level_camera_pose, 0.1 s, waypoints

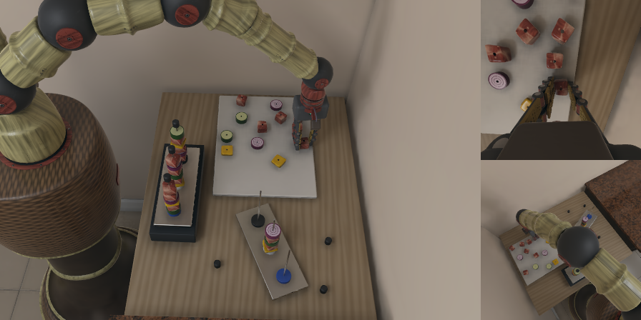R 207 1100 869, 0 100 0, 99 0 10, 29. Base. Camera 1138, 1 81 58, 100 -1 0
R552775467500600500599500510029 B500500500

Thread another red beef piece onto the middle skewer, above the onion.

R552774467501600500599499510027 B501500500
